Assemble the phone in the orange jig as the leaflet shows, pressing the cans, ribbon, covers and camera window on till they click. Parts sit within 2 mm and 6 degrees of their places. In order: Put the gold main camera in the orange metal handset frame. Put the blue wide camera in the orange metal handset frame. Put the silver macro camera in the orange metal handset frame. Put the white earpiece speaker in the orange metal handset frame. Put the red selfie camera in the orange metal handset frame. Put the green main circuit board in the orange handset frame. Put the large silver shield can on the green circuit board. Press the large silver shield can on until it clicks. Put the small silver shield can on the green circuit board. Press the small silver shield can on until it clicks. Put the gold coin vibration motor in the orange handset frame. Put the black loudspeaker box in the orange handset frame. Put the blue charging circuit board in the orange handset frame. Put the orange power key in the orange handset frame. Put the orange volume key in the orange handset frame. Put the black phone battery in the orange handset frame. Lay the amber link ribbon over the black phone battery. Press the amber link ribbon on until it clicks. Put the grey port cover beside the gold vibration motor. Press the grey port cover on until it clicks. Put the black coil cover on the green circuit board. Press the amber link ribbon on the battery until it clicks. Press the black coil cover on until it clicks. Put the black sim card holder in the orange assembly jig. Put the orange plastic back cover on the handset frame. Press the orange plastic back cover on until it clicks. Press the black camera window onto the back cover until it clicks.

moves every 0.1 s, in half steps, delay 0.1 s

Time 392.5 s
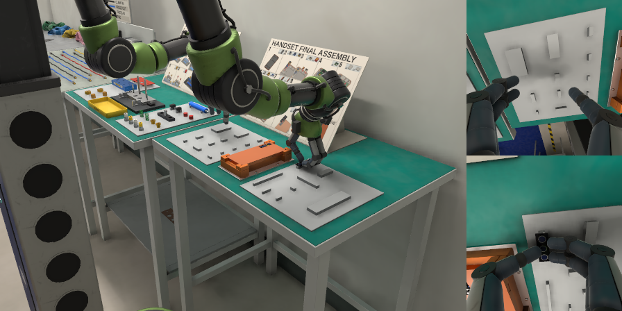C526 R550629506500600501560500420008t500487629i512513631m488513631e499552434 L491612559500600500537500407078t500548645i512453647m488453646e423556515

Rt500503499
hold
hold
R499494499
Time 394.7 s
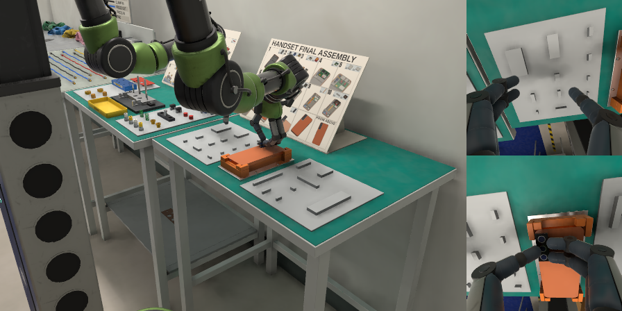C526 R525622524496600505559506420008t500487630i512512631m488512631e490553436 L491612559500600500537500407078t500548645i512453647m488453646e423556515

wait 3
R500502497503500503500t500504497i500498500
R498506496505500507500
R498508496
hold
hold
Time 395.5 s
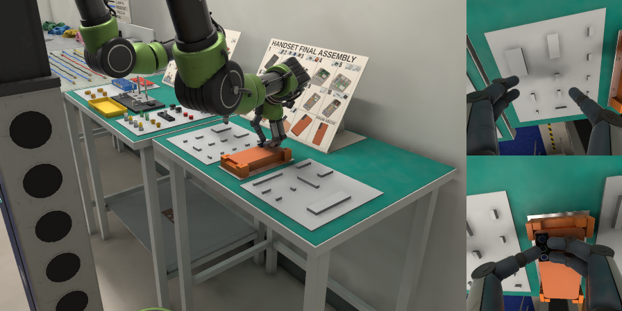C526 R524623524493600507559509420008t500487629i512513632m488513631e491553436 L491612559500600500537500407078t500548645i512453647m488453646e423556515

hold
R500500497
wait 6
R500500497
R500502497
R500504497
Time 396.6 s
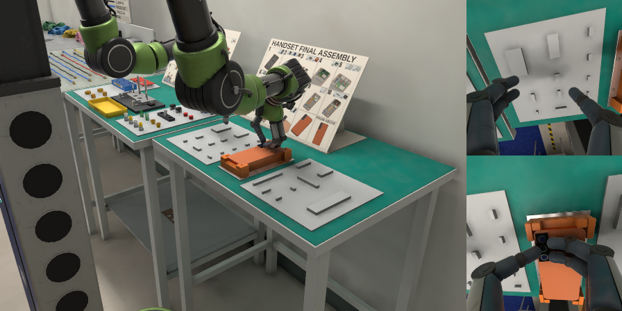C526 R524623524493600507559510420008t500487629i512513632m488513631e491553436 L491612559500600500537500407078t500548645i512453647m488453646e423556515

hold
R500504497
hold
hold
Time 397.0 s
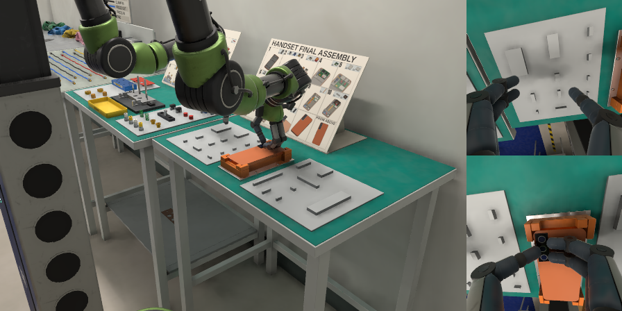C526 R525623524493600507559510420008t500487629i512512631m488512631e491553436 L491612559500600500537500407078t500548645i512453647m488453646e423556515

hold
R499500499
hold
hold
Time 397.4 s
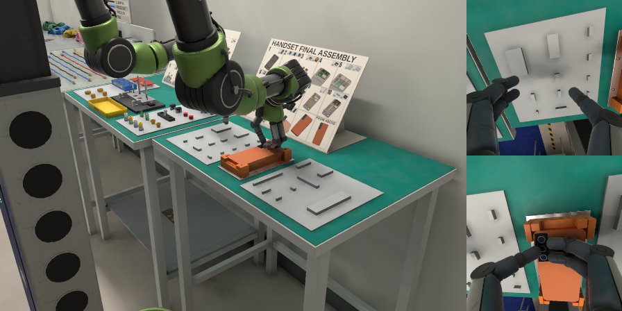C526 R525624524493600507559510420008t500486629i512512631m488512630e491553436 L491612559500600500537500407078t500548645i512453647m488453646e423556515

Rt500503499m500499500
Rt500501500i500499500
Rt500499500i500501500m500501500
Rt500497500i500502500m500502500
hold
Rt500498500i500502500m500502500
Ri500502501
R500500497i500502501m500502500
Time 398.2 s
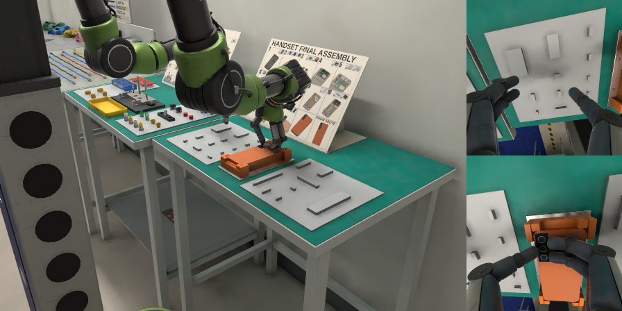C526 R525624524493600507559510420012t500484629i512513630m488514630e491553436 L491612559500600500537500407078t500548645i512453647m488453646e423556515

Ri500502501
Ri500503501
hold
Rm500501501
hold
R499496499i500503502
R499492499
R500488497
R500488497m500499500
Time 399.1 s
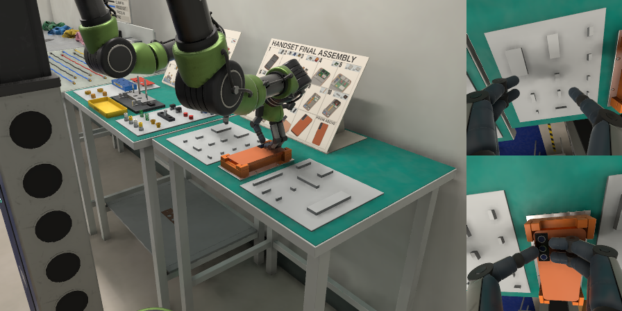C526 R525623524493600507559510420014t500484629i512515631m488515631e491553436 L491612559500600500537500407078t500548645i512453647m488453646e423556515

R496490502i500499499m500500499
R491492508
R487494515500498497500m500501500
R484496521m500500501
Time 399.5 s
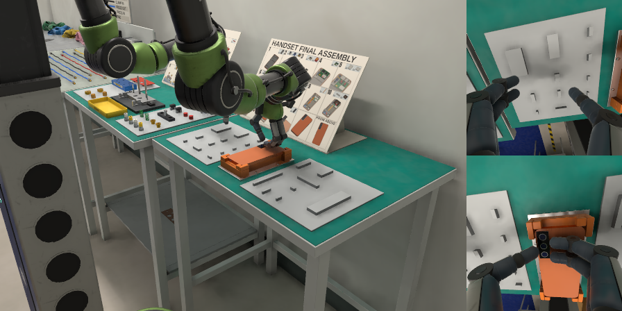C526 R524622524493600507559510420014t500484629i512516631m488515630e491553435 L491612559500600500537500407078t500548645i512453647m488453646e423556515

R487500518
R491504510
R496506502501500499500
R499506499
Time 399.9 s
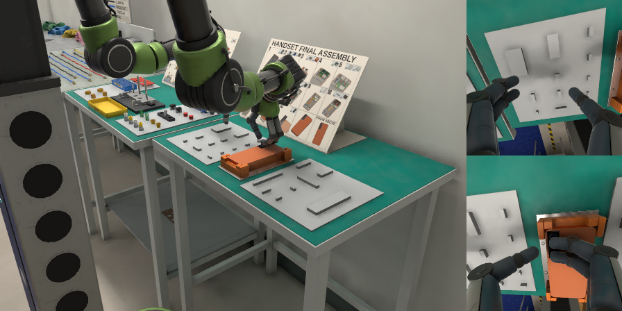C526 R522622528494600507560509420014t500484629i512515631m488515631e491553437 L491612559500600500537500407078t500548645i512453647m488453646e423556515

R499506499
R499506499
R499504499
R499506499
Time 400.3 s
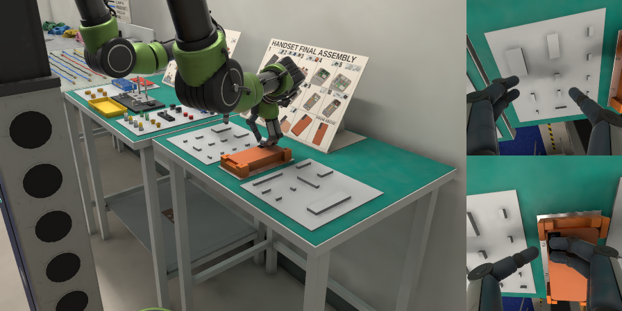C526 R522623528495600507560509420014t500484629i512515631m488515631e490553437 L491612559500600500537500407078t500548645i512453647m488453646e423556515

hold
Rm500501500
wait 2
R499496499i500500501m500501501
R498488496
R504476487
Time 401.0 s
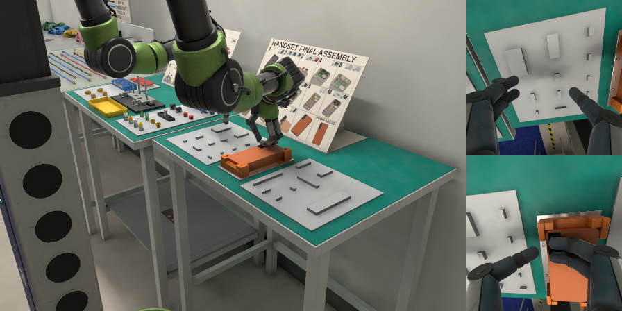C526 R522623528495600507560509420014t500484629i512515630m488515630e490553437 L491612559500600500537500407078t500548645i512453647m488453646e423556515

R510466477t500495500i500505500m500505500
R522456458t500491500i500508500m500508500
R532450440t500496500i500504500m500503500
R540452426t500491500i500509500m500509500
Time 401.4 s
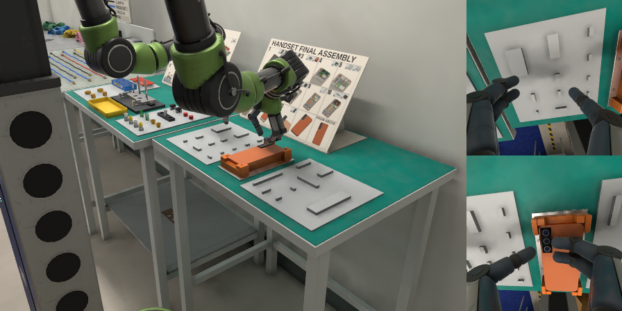C526 R524617523495600508560509420025t500478629i512520631m488520630e490554435 L491612560500600499537500407078t500548645i512453647m488453646e423556515

R542456420t500496500i500504500m500504500
R542462420t500489502i500512502m500512502
R541466424t500496501i500504500m500504500
R532474437t500490506i500510506m500510506
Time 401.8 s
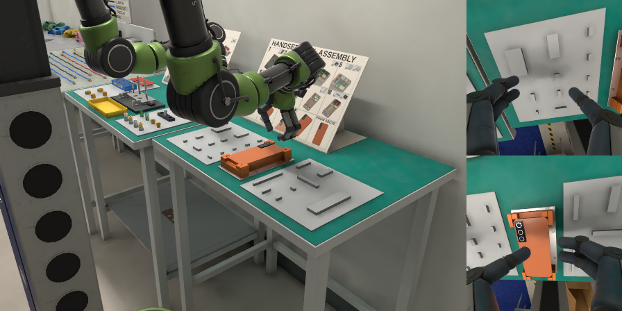C526 R531610510495600508560510420041t500470630i512528632m488528632e488556428 L491612559500600499537500407078t500548645i512453647m488453646e423556515

R522480455t500485515i500512514m500512514
R511488475t500485514i500513513m500513513
R505494488
Rt500495502i500507503m500507503
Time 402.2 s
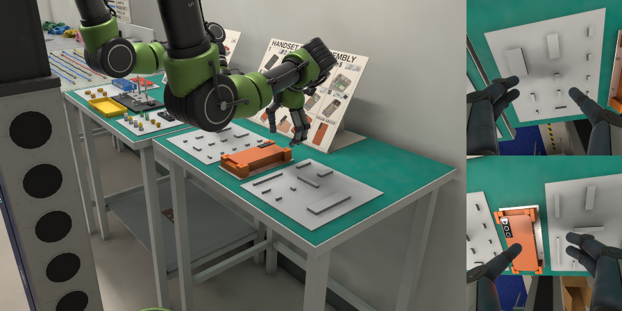C526 R535607503495600508560509420068t500456643i512541644m488541643e487556424 L491612559500600500537500407078t500548645i512453647m488453646e423556515

Rt500498501
Rm500503501
hold
hold
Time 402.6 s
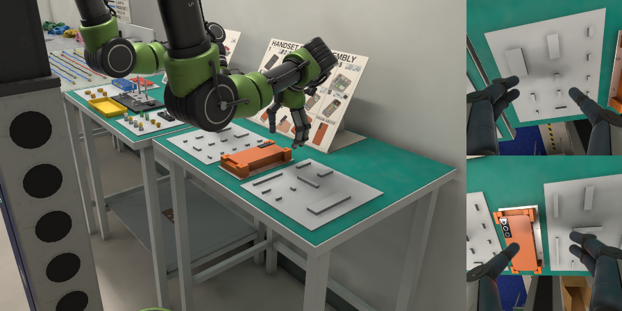C526 R535607503495600507560509420079t500452646i512547647m488547646e487556424 L491612559500600500537500407078t500548645i512453647m488453646e423556515

hold
hold
hold
hold
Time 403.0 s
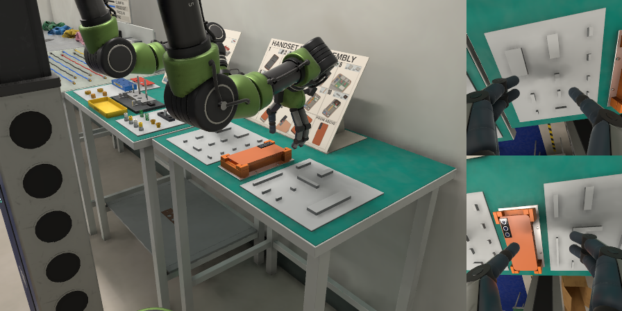C526 R535607503495600507560509420079t500452646i512548647m488547646e487556424 L491612559500600500537500407078t500548645i512453647m488453646e423556515

hold
hold
hold
hold
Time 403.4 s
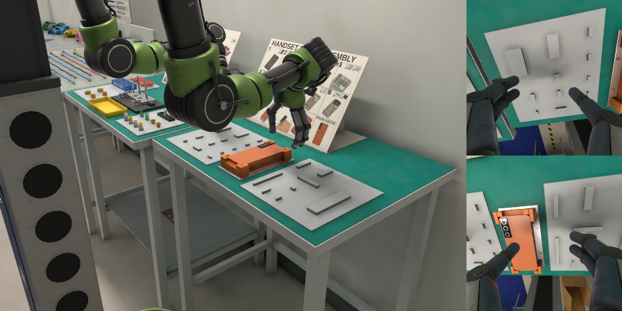C526 R535607503495600507560509420079t500452646i512548647m488547646e487556424 L491612559500600500537500407078t500548645i512453647m488453646e423556515

done
